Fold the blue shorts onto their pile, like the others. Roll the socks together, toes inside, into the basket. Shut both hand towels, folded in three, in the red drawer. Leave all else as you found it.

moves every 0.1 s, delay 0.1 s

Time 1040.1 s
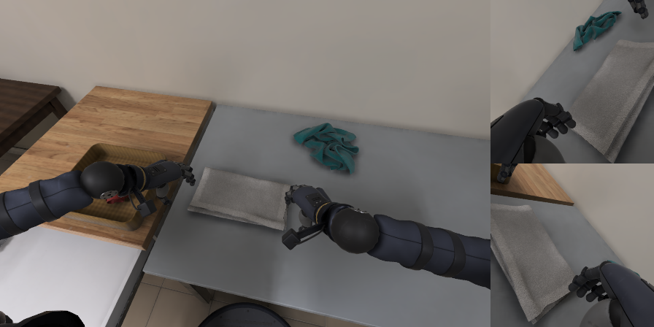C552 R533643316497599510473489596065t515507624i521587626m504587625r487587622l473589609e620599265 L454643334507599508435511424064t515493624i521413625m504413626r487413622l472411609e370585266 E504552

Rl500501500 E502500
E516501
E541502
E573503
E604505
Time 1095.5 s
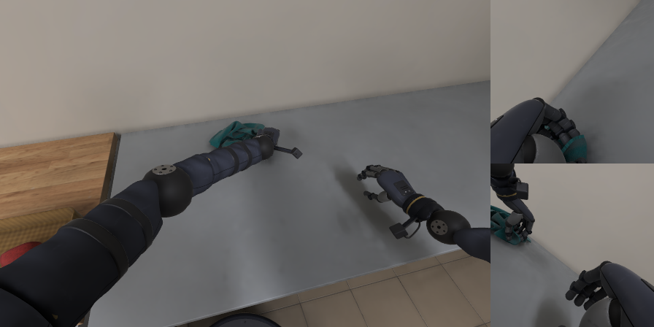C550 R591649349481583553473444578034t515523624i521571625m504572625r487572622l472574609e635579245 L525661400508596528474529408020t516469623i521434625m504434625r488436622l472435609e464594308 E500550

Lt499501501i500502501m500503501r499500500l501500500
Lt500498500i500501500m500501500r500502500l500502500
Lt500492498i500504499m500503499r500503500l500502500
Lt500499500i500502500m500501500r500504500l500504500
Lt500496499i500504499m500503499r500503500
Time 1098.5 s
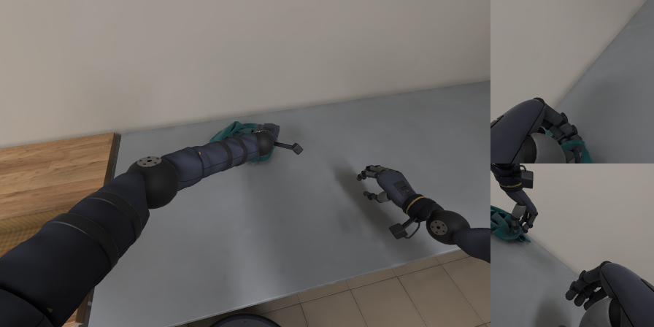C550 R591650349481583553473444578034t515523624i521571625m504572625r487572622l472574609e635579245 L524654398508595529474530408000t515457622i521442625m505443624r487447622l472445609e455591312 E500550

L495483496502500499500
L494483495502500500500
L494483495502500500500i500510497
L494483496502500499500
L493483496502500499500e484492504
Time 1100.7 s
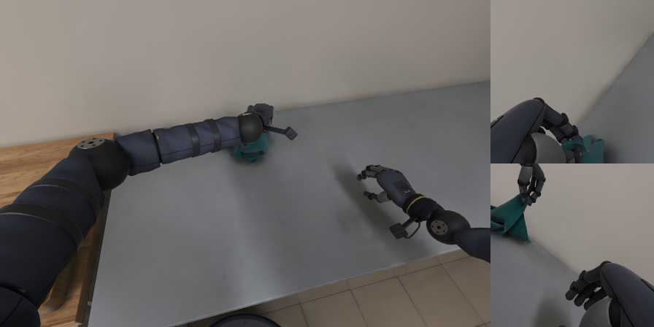C550 R591650349481583553473444578034t515523624i521571625m504572625r487572622l472574609e635579245 L517630395511592537475539411000t515457622i522443626m505443624r487448622l472446609e435583315 E500550

L493465504503501500500
L493464504503501499500
L493463503503501499500
L493463503503501499500e490481502
L493463503504501499500e489480501
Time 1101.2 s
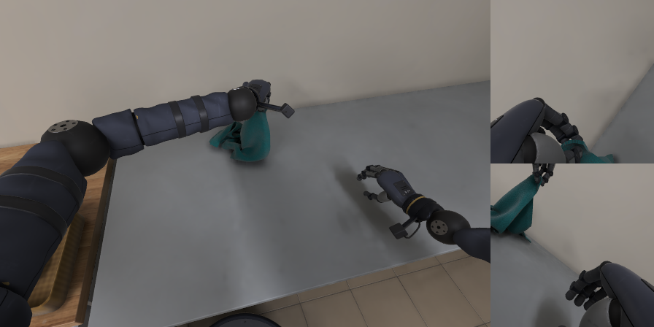C550 R591650349481583553473444578034t515523624i521571625m504572625r487572622l472574609e635579245 L513608397513589543474545415000t515457622i522443626m505443624r487448622l472446609e428572317 E500550

L493464502504501499500t502489496
L492464502503501499500
L491464502503501499500
L492464501503501499500m500504499
L491464501502501499500e491480499
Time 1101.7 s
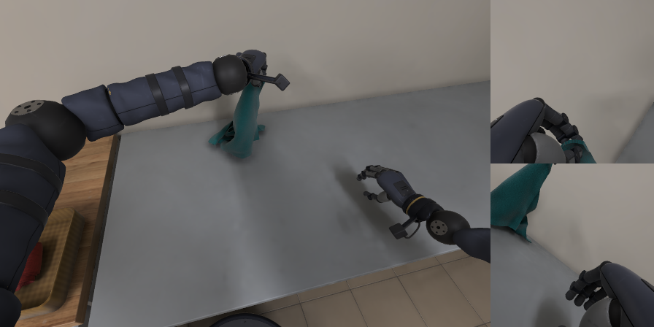C550 R591650349481583553473444578034t515523624i521571625m504572625r487572622l472574609e635579245 L509588399516586549473551419000t515457622i522443626m505443625r487448622l472446609e423563317 E500550

L491464501502501499500e490479498
L490464500503501499500t502488495i499510496e490482497
L489464499503501499500e489484496
L488464500503501499500e490483496
L488464500503500499500
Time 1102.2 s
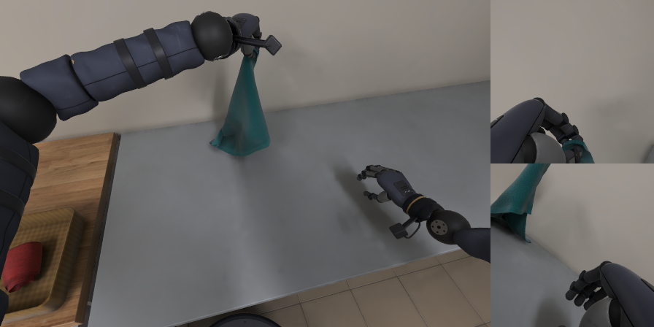C550 R591649349481583553473444578034t515523624i521571625m504572625r487572622l472574609e635579245 L504568399519583553473556422000t515457623i522443625m504444625r487448622l472446609e417552315 E500550

L489464499503500499500
L488465498502501499500
L488467498502501500500
L489471498502501500500
L491477499502500499500
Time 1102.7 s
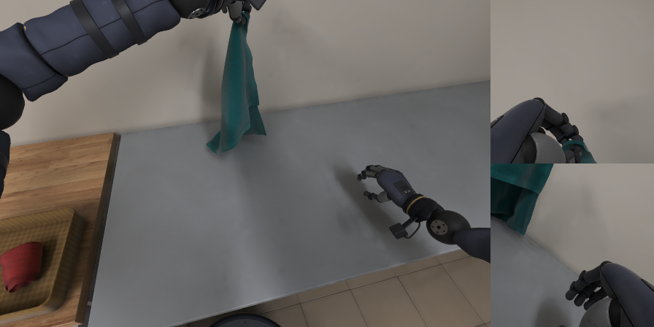C550 R591650349481583553473444578034t515523624i521571625m504572625r487572622l472574609e635579245 L497549399520580556473560425000t515457622i522443625m504444625r487448622l472446609e413545313 E500550

L494483499502500499500e496491497
L497491500
L499497500
hold
hold
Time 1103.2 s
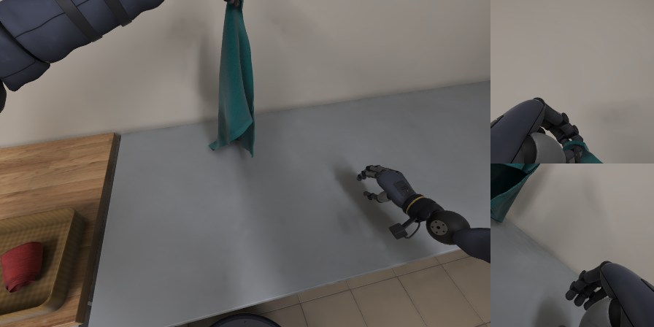C550 R591650349481583553473444578034t515523624i521571625m504572625r487572622l472574609e635579245 L495543399521579558473562426000t515457622i522443625m504444625r487448622l472446609e412543312 E500550

E500495
E500480
E500463
E500458
E500469
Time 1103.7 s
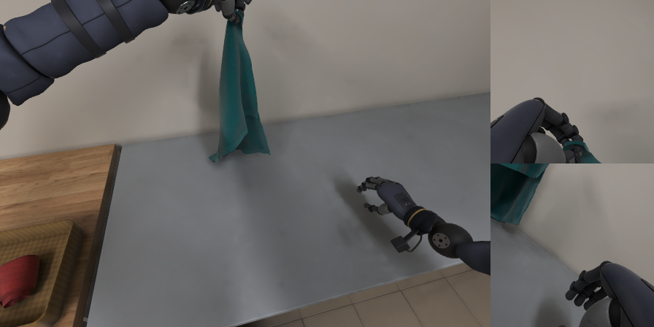C545 R591652348481583553473444578034t515523624i521571625m504572625r487572622l472574609e635581245 L495545398521579558473562426000t515457622i522443625m504444625r487448622l472446609e412545311 E500545

hold
hold
hold
hold
hold
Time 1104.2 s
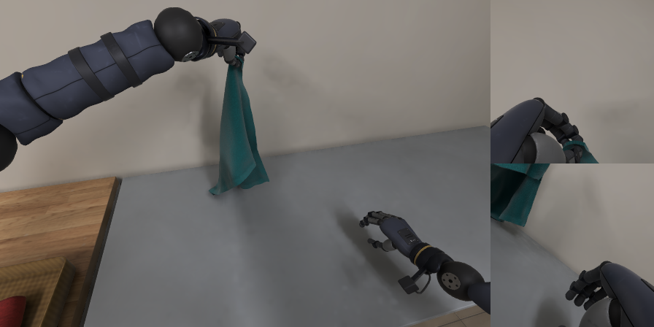C540 R591653348481583553473444578034t515523624i521571625m504572625r487572622l472574609e635583244 L495547398521579558473562426000t515457622i522443625m504444625r487448622l472446609e412547311 E500540

hold
hold
hold
hold
hold
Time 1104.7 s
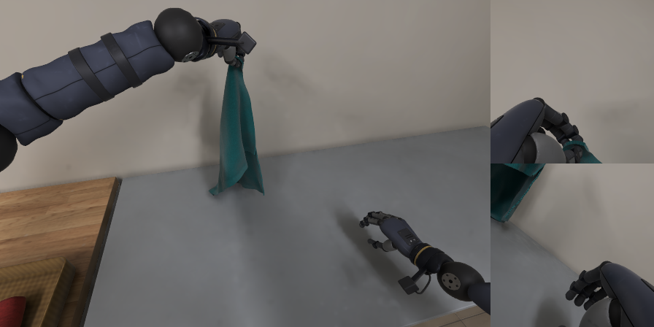C540 R591653348481583553473444578034t515523624i521571625m504572625r487572622l472574609e635583244 L495547398521579558473562426000t515457622i522443625m504444625r487448622l472446609e412547311 E500540

hold
hold
hold
hold
hold
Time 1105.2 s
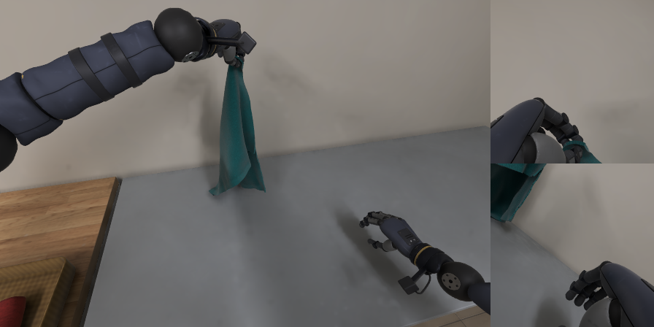C540 R591653348481583553473444578034t515523624i521571625m504572625r487572622l472574609e635583244 L495547398521579558473562426000t515457622i522443625m504444625r487448622l472446609e412547311 E500540

hold
hold
hold
hold
hold
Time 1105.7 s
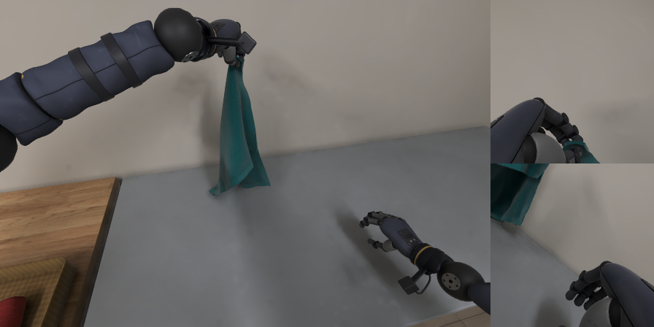C540 R591653348481583553473444578034t515523624i521571625m504572625r487572622l472574609e635583244 L495547398521579558473562426000t515457622i522443625m504444625r487448622l472446609e412547311 E500540

hold
hold
hold
hold
hold
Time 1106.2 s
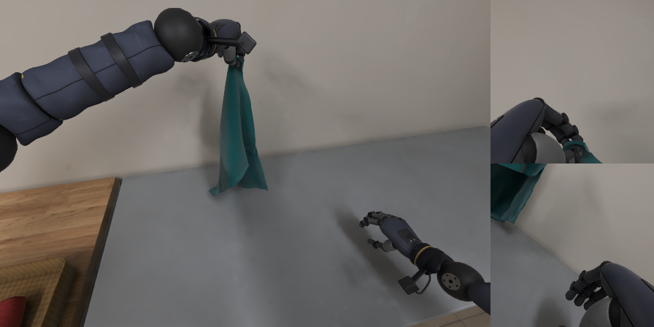C540 R591653348481583553473444578034t515523624i521571625m504572625r487572622l472574609e635583244 L495547398521579558473562426000t515457622i522443625m504444625r487448622l472446609e412547311 E500540

hold
hold
hold
hold
hold
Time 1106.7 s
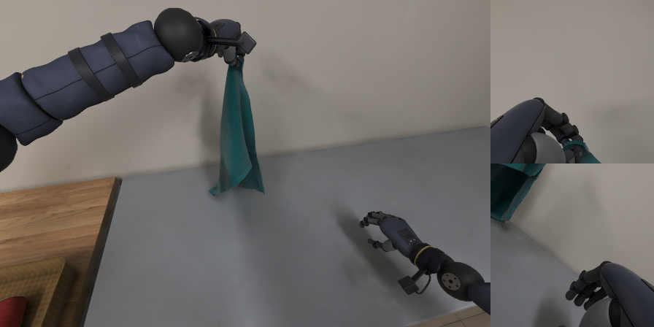C540 R591653348481583553473444578034t515523624i521571625m504572625r487572622l472574609e635583244 L495547398521579558473562426000t515457622i522443625m504444625r487448622l472446609e412547311 E500540

hold
hold
hold
hold
hold
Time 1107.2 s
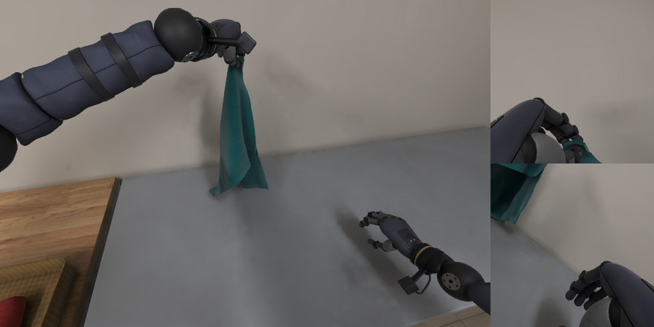C540 R591653348481583553473444578034t515523624i521571625m504572625r487572622l472574609e635583244 L495547398521579558473562426000t515457622i522443625m504444625r487448622l472446609e412547311 E500540

hold
hold
hold
R499499500t500499500
R496496504498500502500
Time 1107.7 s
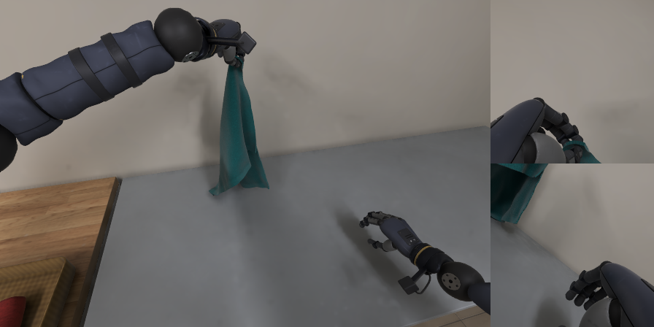C540 R591653348481583553473444578034t515523624i521571625m504572625r487572622l472574609e635583244 L495547398521579558473562426000t515457622i522443625m504444625r487448622l472446609e412547311 E500540

R492492508496499505500t500499500i500501500m500501500r500501500l500501500
R487488512495499507500
R485486515493499508500t500498500i500502500m500502500r500502500l500502500
R482484516492498509500
R481484517492498509500t500498500i500502500m500502500r500502500l500502500e498498519
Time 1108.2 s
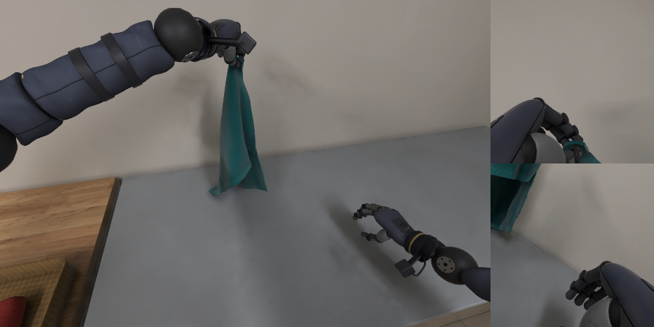C540 R585648354471585544478449583037t515521624i521573625m504573625r487574622l472575609e634585248 L495547398521579558473562426000t515457622i522443625m504444625r487448622l472446609e412547311 E500540

R480484517492498510500e497490525
R479482519491498511500t500498500i500502500m500502500r500502500l500502500
R478482519491498511500
R478482519491499511500t500498500i500502500l500502500e494486529
R478483519491499511500m500501500r500501500e493486528
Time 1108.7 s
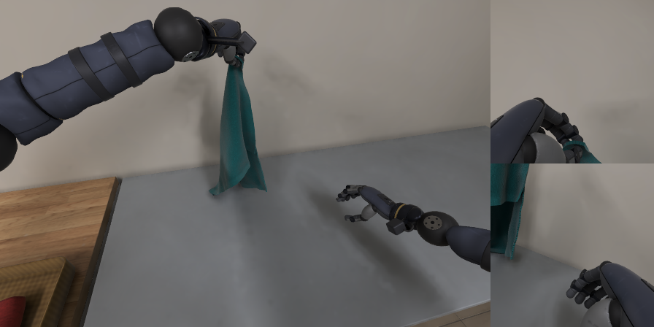C540 R572638363452583529483460590042t515518624i521575625m504576625r487576622l472578609e632579263 L495547398521579558473562426000t515457622i522443625m504444625r487448622l472446609e412546311 E500540

R478482520491498511500t500498500m500502500r500502500l500502500e491492526
R478483519491498511500i500501500
R477484518492500512500i500501500
R477484517493501512500e489497521
R476484517494501512500t501499500i500501500m500501500r500501500l500501500e488496522
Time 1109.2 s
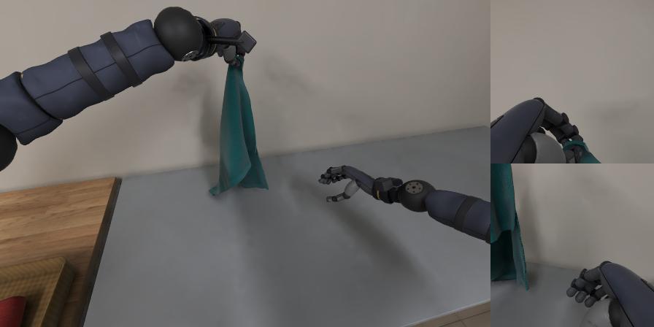C540 R559629373434574514489472596046t514517624i521577625m504578625r487578622l472580609e626576276 L495546398521579558473562426000t515457622i522443625m504444625r487448622l472446609e412546311 E500540

R476485518494501513500e487498521
R476486517494501513500t500499500i500501500e486499521
R476486517494501512500
R476486517494501512500t500499500i500501500m500501500r500501500l500501500
R477487515494501512500e485502517
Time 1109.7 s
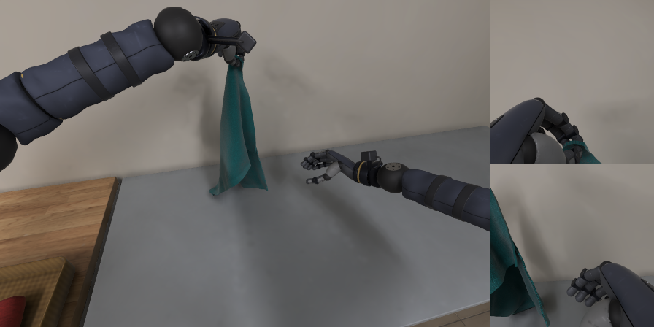C540 R545620382418557507496482598048t515516624i521578625m504578625r487579622l472581609e618576288 L495546398521579558473562426000t515457622i522443625m504444625r487448622l472446609e412546311 E500540

R479489513494501511500e485500517
R482490511495501509500e487498515
R486492509497501507500
R492495505498500504500
hold
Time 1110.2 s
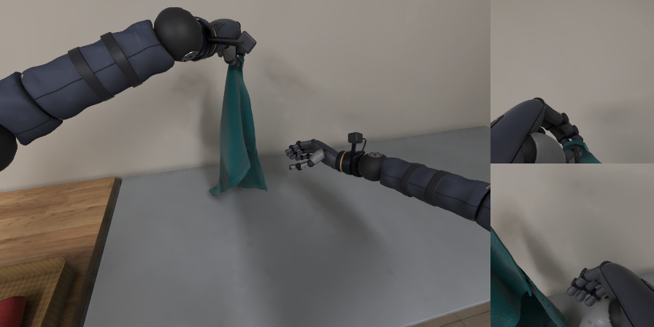C540 R535614389410543504500491600049t515515624i521579625m503579625r487579622l472582609e612576294 L495546398521579558473562426000t515457622i522443625m504444625r487448622l472446609e412546311 E500540

hold
R500500499
hold
hold
R500500500
hold
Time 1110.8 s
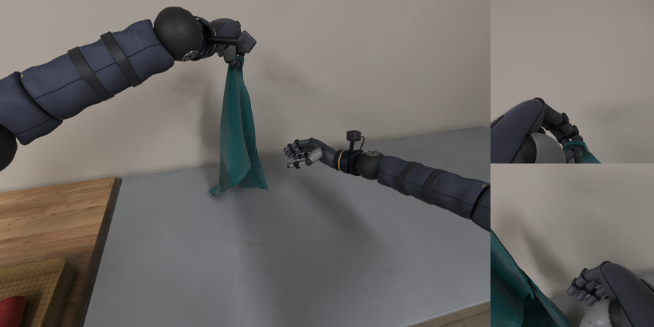C540 R535614389409542503500491600049t515515624i521579625m503579625r487579622l472582609e612576295 L495546398521579558473562426000t515457622i522443625m504444625r487448622l472446609e412546311 E500540

Rt500501500r500499500l500499500
R496502499500501500500i500499500m501499500
R492504498t500503500i500497500m501497500r500497500l500498500
R486507497500502500500t500504500i500498500m500499500r500497500l500497500
R482509497500502500500t500502500i500498500m500498500l501498500
R479509498500502500500t500504500i500496500m500495500r500496500l501496500
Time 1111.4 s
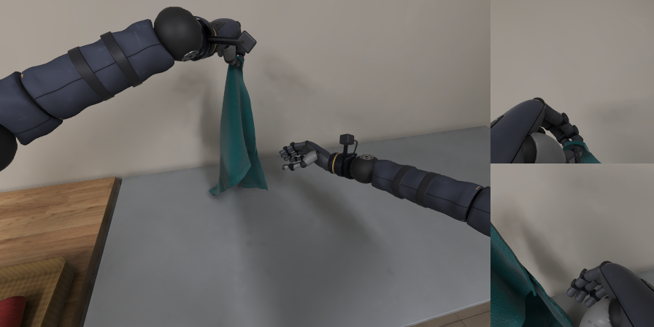C540 R530617388410542505502492600044t515518624i521577625m504577625r487577622l472579609e611577295 L495546398521579558473562426000t515457622i522443625m504444625r487448622l472446609e412546311 E500540

R479507499500503500500i500495500r500495500l500496500
R479506499500503500500t500503500i500495500m500495500r500495500l500496500
R478504499500502500500t500503500i500495500m500495500r500495500l500496500
R478503499t500503500i500496500m500496500l500496500
R477502500500501500500t500503500i500497500m500497500l500496500
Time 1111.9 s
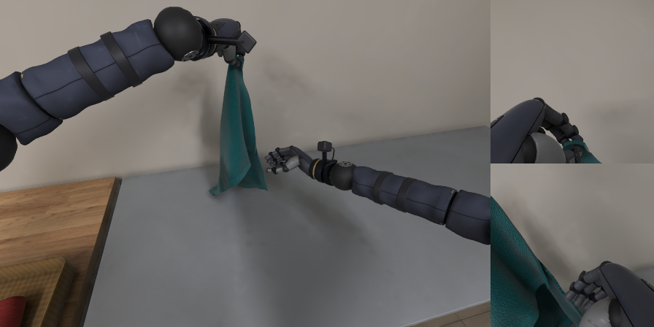C540 R517620388410542509506492599031t515523624i521569625m504569625r487569622l472572609e605581299 L495546398521579558473562426000t515457622i522443625m504444625r487448622l472446609e412546311 E500540

R478501502t500501500i500499500m499500500r500499500
R480501504t500504500i500497500m500499500
R486499510t500501500i500499500
R492498515t500504500i500497500m500498500r500494500l500494500
R496497516t499500500i500501500m500499500r501500500l500500499
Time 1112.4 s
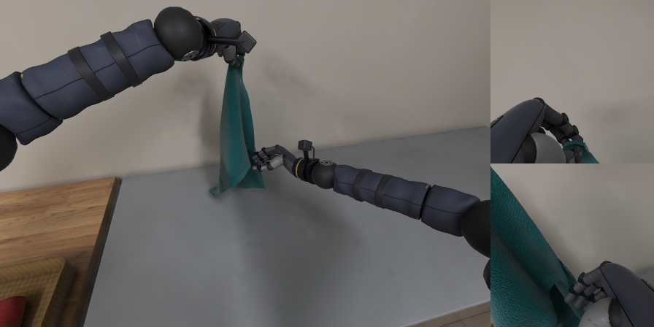C540 R508620392410542509507492599026t516526624i521566625m504567625r487567622l472568609e598582304 L495546398521579558473562426000t515457622i522443625m504444625r487448622l472446609e412546311 E500540

R498498513r500501500l500502500
R499499507m500501500
Rl500501500
hold
hold
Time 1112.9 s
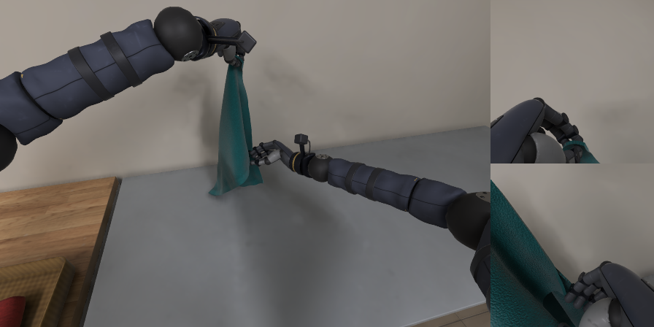C540 R507620396410542510507492599026t515526624i521567625m504568625r487568622l472570609e595581306 L495546398521579558473562426000t515457622i522443625m504444625r487448622l472446609e412546311 E500540

hold
hold
hold
hold
hold
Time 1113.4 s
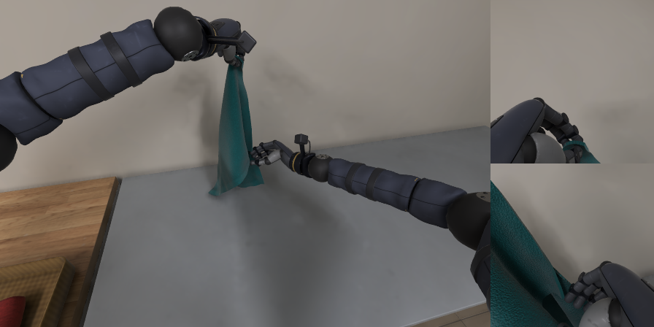C540 R507620396410542510507492599026t515526624i521567625m504568625r487568622l472570609e595581306 L495546398521579558473562426000t515457622i522443625m504444625r487448622l472446609e412546311 E500540

hold
hold
hold
hold
hold
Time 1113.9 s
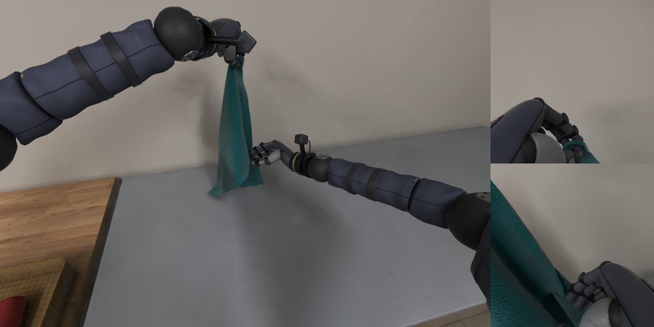C540 R507620396410542510507492599026t515526624i521567625m504568625r487568622l472570609e595581306 L495546398521579558473562426000t515457622i522443625m504444625r487448622l472446609e412546311 E500540

hold
hold
hold
hold
hold
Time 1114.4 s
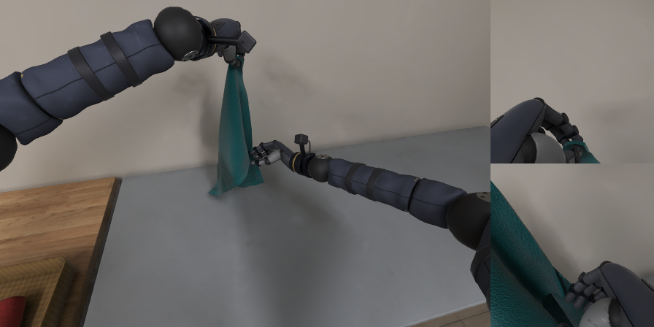C540 R507620396410542510507492599026t515526624i521567625m504568625r487568622l472570609e595581306 L495546398521579558473562426000t515457622i522443625m504444625r487448622l472446609e412546311 E500540

hold
hold
hold
hold
hold
